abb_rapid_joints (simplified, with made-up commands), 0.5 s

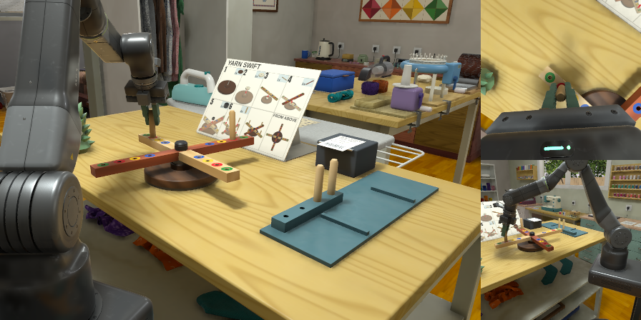R joints -26 41 70 -4 50 11, 665 216 1102, 32 10 -94, 30 -95 0, 16. Torso joints 545. Base. Camera -309 -486 1399, 87 37 -33, 40 -92 2
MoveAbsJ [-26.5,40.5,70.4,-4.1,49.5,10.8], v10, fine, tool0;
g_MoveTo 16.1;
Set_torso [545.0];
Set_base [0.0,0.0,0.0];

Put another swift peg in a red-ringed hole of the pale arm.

MoveAbsJ [-26.4,40.1,70.1,-3.8,50.3,10.1], v20, fine, tool0;
g_MoveTo 36.1;
Set_base [-0.2,-0.1,0.0];
